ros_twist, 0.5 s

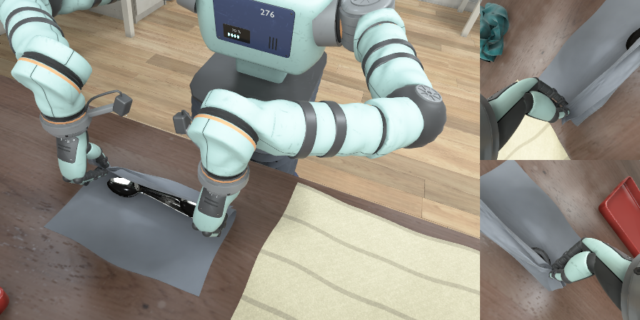R 581 -100 56, -59 0 -80, 80 0 -59, 0, tips 12 29 105, 16 41 105, 5 41 106. L 578 116 57, -59 0 -81, -81 0 59, 0, tips 14 -34 104, 18 -44 105, 3 -39 105. Base. Camera 905 238 519, -69 -21 -70, -37 92 9

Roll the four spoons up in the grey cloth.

right_twist: {linear: {x: 0.025, y: -0.002, z: -0.023}, angular: {x: 0.00, y: 0.08, z: 0.00}}
right_gripper: {position: 0.000}
right_thumb: {thumb_x: 0.000, thumb_y: 0.000, thumb_z: 0.000}
right_index: {index_x: 0.000, index_y: 0.000, index_z: 0.000}
right_middle: {middle_x: 0.000, middle_y: 0.000, middle_z: 0.000}
left_twist: {linear: {x: 0.027, y: -0.001, z: -0.023}, angular: {x: -0.01, y: 0.09, z: 0.00}}
left_gripper: {position: 0.000}
left_thumb: {thumb_x: 0.000, thumb_y: 0.000, thumb_z: 0.000}
left_index: {index_x: 0.000, index_y: 0.000, index_z: 0.000}
left_middle: {middle_x: 0.000, middle_y: 0.000, middle_z: 0.000}
cmd_vel: {linear: {x: 0.000, y: 0.000}, angular: {z: 0.000}}
